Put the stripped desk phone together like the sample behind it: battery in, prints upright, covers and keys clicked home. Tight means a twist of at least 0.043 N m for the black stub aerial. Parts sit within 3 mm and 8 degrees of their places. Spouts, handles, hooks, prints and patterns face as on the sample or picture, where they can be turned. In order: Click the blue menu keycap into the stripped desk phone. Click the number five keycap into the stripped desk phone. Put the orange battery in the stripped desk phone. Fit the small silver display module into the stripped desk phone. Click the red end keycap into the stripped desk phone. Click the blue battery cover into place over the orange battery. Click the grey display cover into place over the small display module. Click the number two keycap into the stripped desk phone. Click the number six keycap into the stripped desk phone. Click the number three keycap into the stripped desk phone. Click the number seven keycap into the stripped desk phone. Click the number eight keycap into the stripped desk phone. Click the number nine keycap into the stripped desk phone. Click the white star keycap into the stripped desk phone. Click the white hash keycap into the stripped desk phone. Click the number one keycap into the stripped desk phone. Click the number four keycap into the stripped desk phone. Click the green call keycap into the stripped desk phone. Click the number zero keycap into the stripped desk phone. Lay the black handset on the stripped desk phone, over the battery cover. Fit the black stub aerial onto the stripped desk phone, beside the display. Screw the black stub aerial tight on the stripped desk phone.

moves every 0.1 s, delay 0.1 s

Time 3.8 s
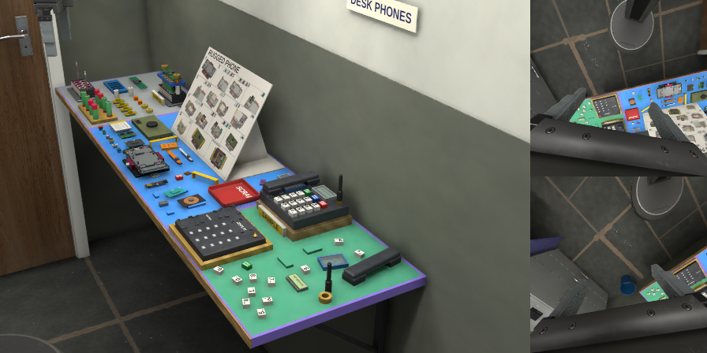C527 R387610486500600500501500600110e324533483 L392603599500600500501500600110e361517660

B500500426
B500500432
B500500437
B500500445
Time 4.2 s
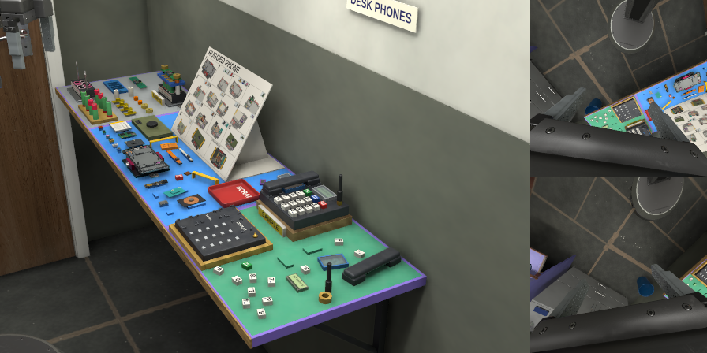C527 R355610469500600500523500597110e293533480 L386603578500600500523500597110e369517644

B500500455
R501500501 B500500464
R502500501 L501500502 B500500475
B500500486
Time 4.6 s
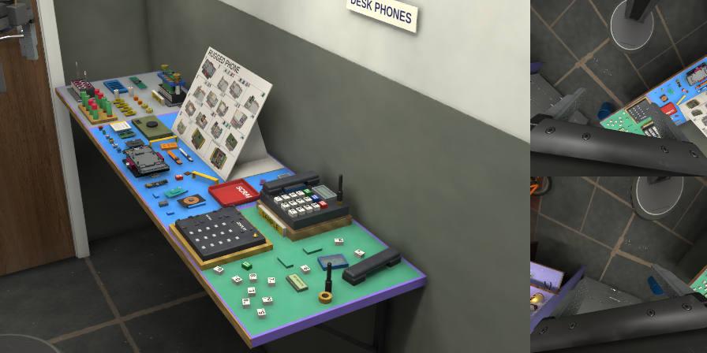C527 R333610462500600500537500593110e274533482 L379603566500600500537500593110e372517634

R503499501 L502500502 B502500496
B508500500
B517500501
B526500501
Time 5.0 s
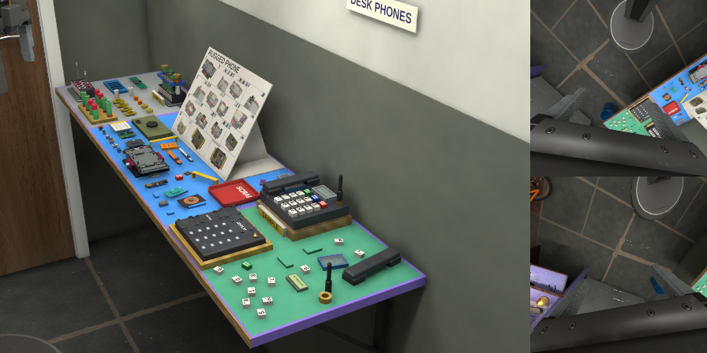C527 R331610461500600500540500592110e272533482 L379603564500600500539500592110e374517631

B536500501
B544500500
B552500500
B557500500
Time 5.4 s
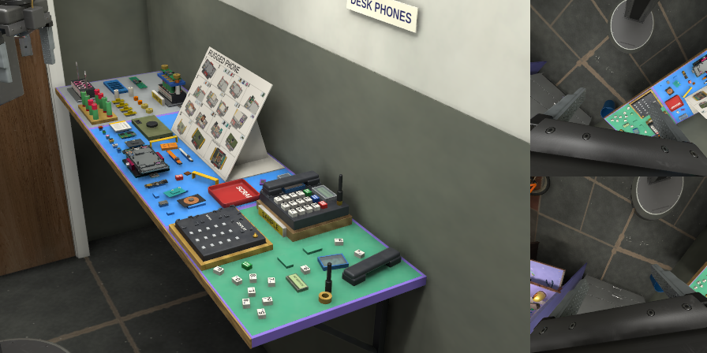C527 R345610455500600500540500592110e286533476 L393603558500600500539500592110e387517626

B561500500
B565500500
B568500500
B569500500
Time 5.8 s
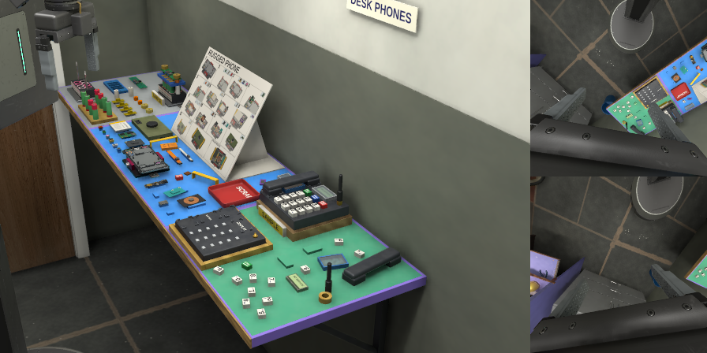C527 R369610445500600500540500592110e310533466 L417603548500600500539500592110e412517615

B569500501
B567500501
B564500500
B559500500
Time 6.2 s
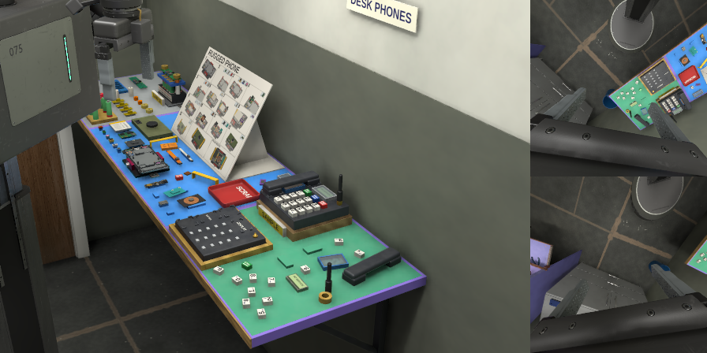C527 R398610433500600500539500592110e338533454 L446603536500600500539500592110e439517604

B553500500
B546500500
B538500500
R497499502 B530500500
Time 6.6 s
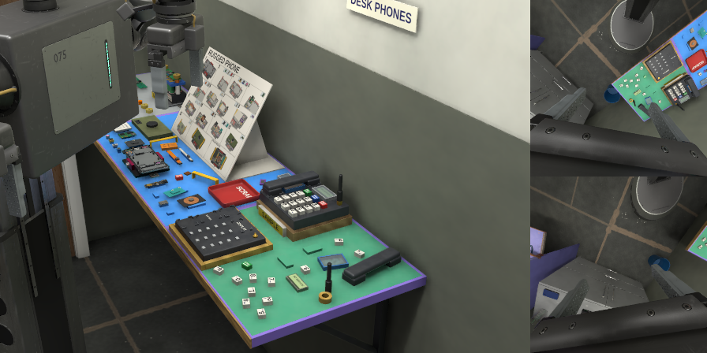C527 R420611424500600500539500592110e360533445 L468603526500600500539500592110e461517594

B521500500
B512500500
B504500503
B500500510
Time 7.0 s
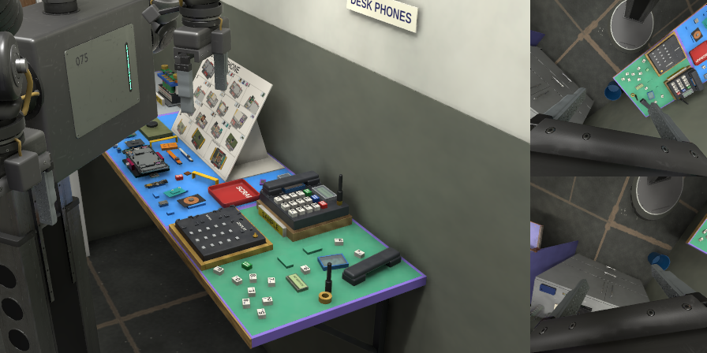C527 R429611420500600500539500592110e369533441 L477603522500600500539500592110e470517590

B499500522
R501499501 B500500535
R504500501 B500500547
R505500501 B500500556
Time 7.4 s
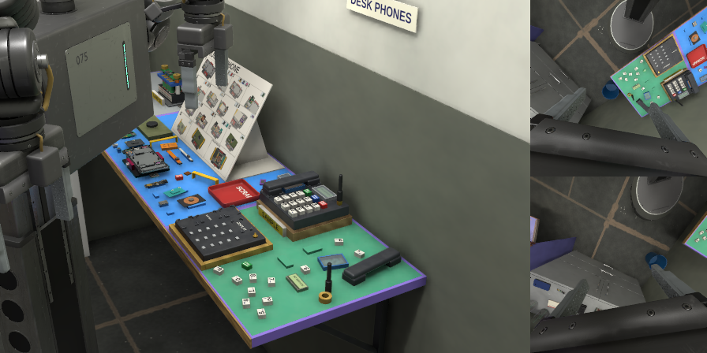C527 R437610422500600500534500594110e377533439 L478603528500600500534500594110e469517595

L502500502 B500500563
B500500569
B500500573
R500499501 B500500576
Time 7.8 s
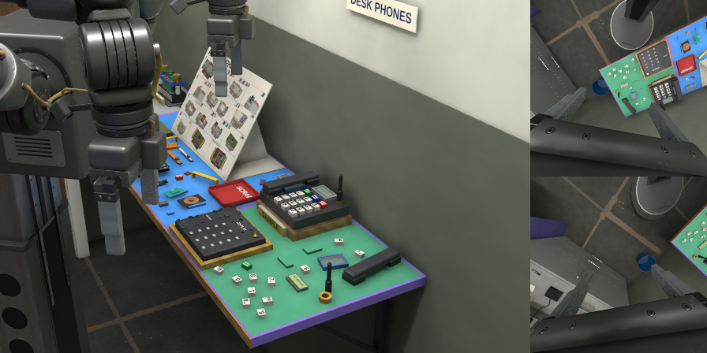C527 R466610433500600500516500599110e403533439 L487603545500600500515500599110e464517609

B500500576
R501500501 B500500576
L500500501 B500500572
B500500565
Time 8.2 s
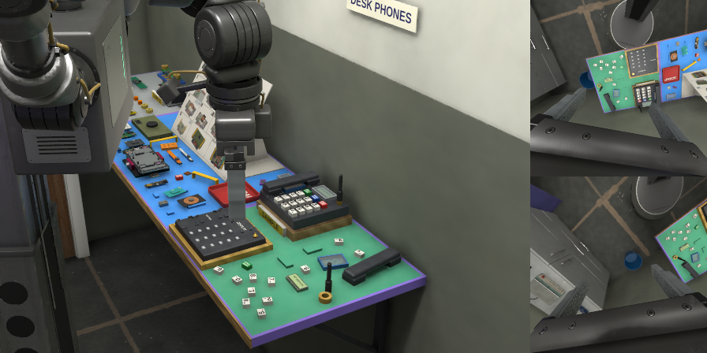C527 R497610453500600500492500600110e434532444 L491603567500600500492500600110e454517624

B500500556
B500500548
R499500498 B500500538
B500500527
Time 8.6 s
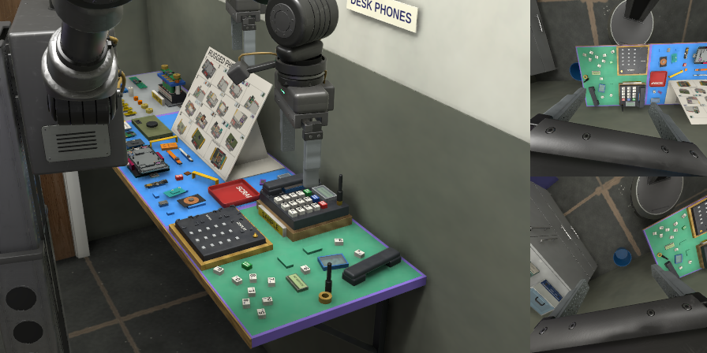C527 R518610475500600500474500596110e460532455 L491603586500600500473500596110e443517635

L500500499 B500500514
R498500498 L500500498
R498500498
hold
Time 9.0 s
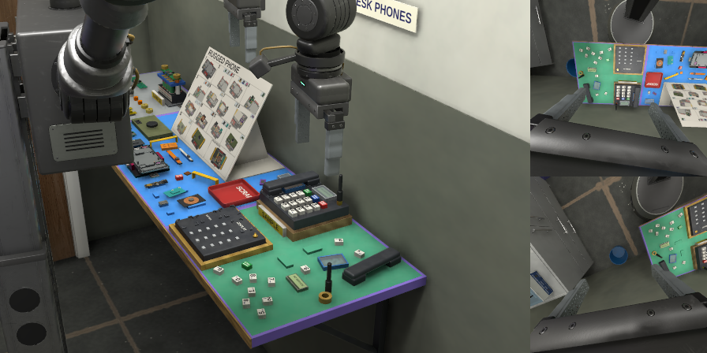C527 R521610480500600500470500595110e463532457 L490603589500600500470500595110e441517636

hold
hold
hold
L500509504500493500460
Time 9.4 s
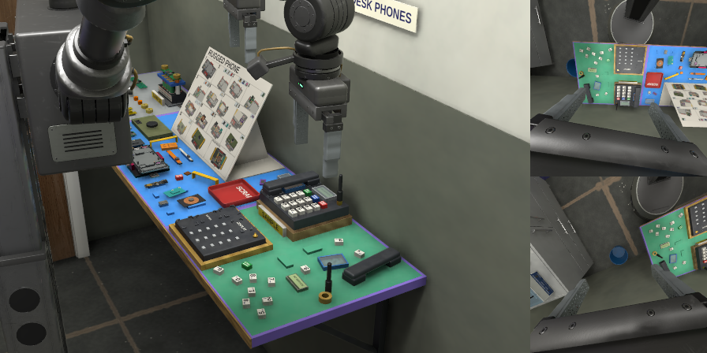C527 R521610479500600500470500595110e462533456 L490603588500600500470500595110e442517636

L500519508500486500460
L501532515500477500460
L502540522500470500465
L501547528500466500500
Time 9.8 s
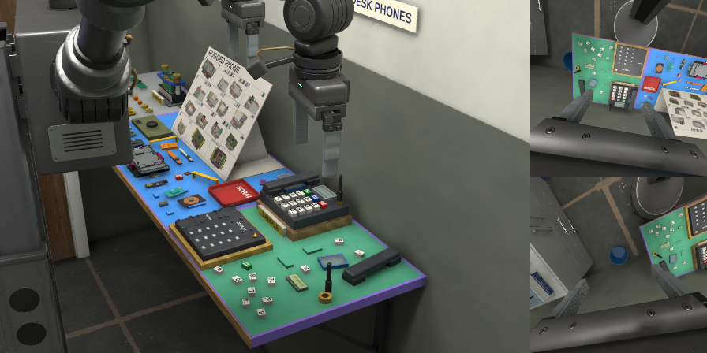C527 R521610479500600500470500595110e462533456 L490610591500600500453500588079e446520639

L500549532500466500500
L498549535500466500500
L496546537500466500500
L494544540500466500500e516523532
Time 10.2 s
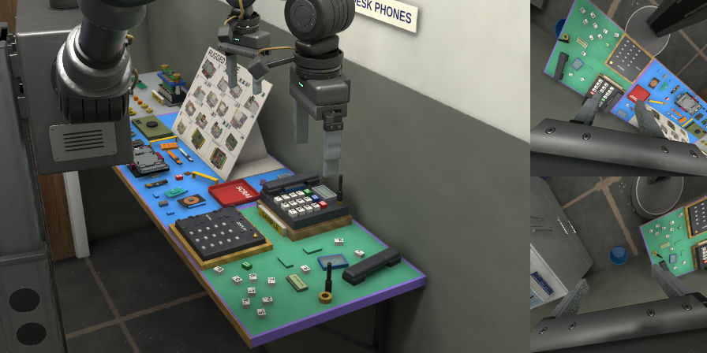C527 R521610479500600500470500595110e462533456 L491630604500600500418500557058e457529650

L492542542500466500500e513522533
L491539543500466500500e510522535
L490537545500466500500e508523537
L488535547500466500500e504525541
